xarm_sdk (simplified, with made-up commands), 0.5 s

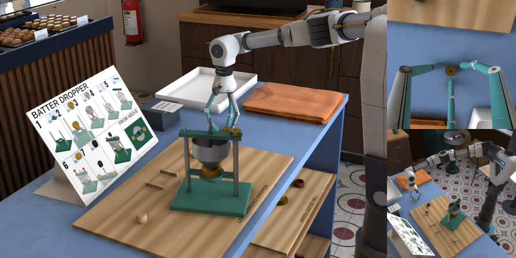R 690 -361 13, 0 0 -100, 97 -25 0, 48, tips 0 -30 200, 26 15 199, -27 16 199. Base. Camera -232 905 765, 58 -69 -43, -78 -63 -5
arm.set_servo_cartesian([689.5, -361.4, 13.4, -179.9, -0.1, 75.2])
arm.set_gripper_position(234)
arm.move_thumb(0.0, -30.2, 199.6)
arm.move_index(26.5, 14.9, 199.4)
arm.move_middle(-26.7, 15.5, 199.3)
base.move(0.0, 0.0, 0.0)

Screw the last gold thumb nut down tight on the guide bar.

arm.set_servo_cartesian([688.4, -361.6, 14.6, -179.9, -0.1, 75.2])
arm.set_gripper_position(152)
arm.move_thumb(0.0, -19.2, 199.6)
arm.move_index(16.5, 9.9, 199.4)
arm.move_middle(-17.7, 10.5, 199.3)
base.move(-0.1, 0.0, 0.0)
